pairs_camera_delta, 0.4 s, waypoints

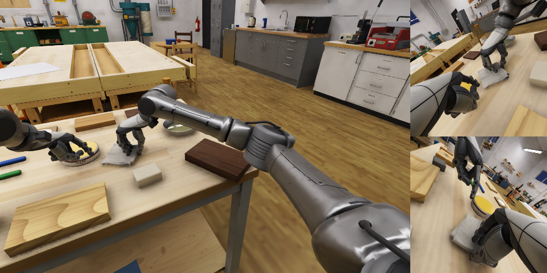R -257 51 734, -8 84 53, -99 -11 2, 18, tips 15 28 135, 25 61 136, 7 63 135, -11 63 132. L -370 89 592, 13 84 53, 1 53 -85, 0, tips 27 -85 102, 31 -119 132, 5 -44 70, -11 -40 64. Camera 447, 0 -85 -52

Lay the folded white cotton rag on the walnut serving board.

R: position x=-5 y=+4 z=+3 rotation rx=+0.0 ry=-0.6 rz=+1.0 grip=-18 thumb thumb_x=+2 thumb_y=+13 thumb_z=-1 index index_x=+0 index_y=-10 index_z=-2 middle middle_x=+0 middle_y=-9 middle_z=-1 ring ring_x=+0 ring_y=-9 ring_z=+0 | L: position x=-1 y=-1 z=+1 thumb thumb_x=+0 thumb_y=-1 thumb_z=+0 index index_x=+0 index_y=+0 index_z=+0 middle middle_x=+0 middle_y=+0 middle_z=-1 ring ring_x=+0 ring_y=+0 ring_z=+0
